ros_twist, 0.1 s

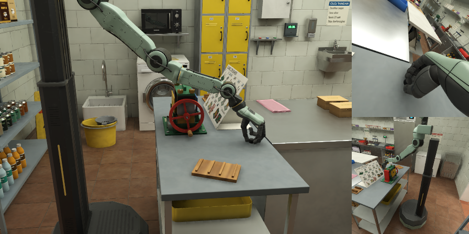R 786 -238 870, 0 0 -100, 91 -41 0, 18, tips 19 33 148, 31 71 150, 8 70 150, -13 48 80. Base. Camera 285 -1545 1460, 10 94 -33, 99 -11 0

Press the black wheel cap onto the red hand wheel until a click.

twist: {linear: {x: 0.000, y: 0.000, z: 0.000}, angular: {x: 0.00, y: 0.00, z: 0.00}}
gripper: {position: 0.014}
thumb: {thumb_x: 0.001, thumb_y: 0.019, thumb_z: -0.008}
index: {index_x: -0.004, index_y: -0.011, index_z: -0.003}
middle: {middle_x: 0.000, middle_y: 0.000, middle_z: 0.000}
ring: {ring_x: 0.000, ring_y: 0.000, ring_z: 0.000}
cmd_vel: {linear: {x: 0.000, y: 0.000}, angular: {z: 0.00}}
